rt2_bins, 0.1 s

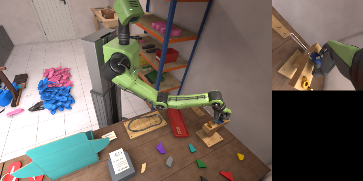R 703 -9 172, 23 -25 -94, 67 74 -3, 21, tips 17 22 106, 17 71 108, 7 45 63, -10 42 56. Base. Camera 397 -666 831, -27 70 -66, 92 39 4

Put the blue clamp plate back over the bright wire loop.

0 128 128 128 128 128 128 202 128 126 129 127 130 129 128 128 128 128 128 128 128 128 128
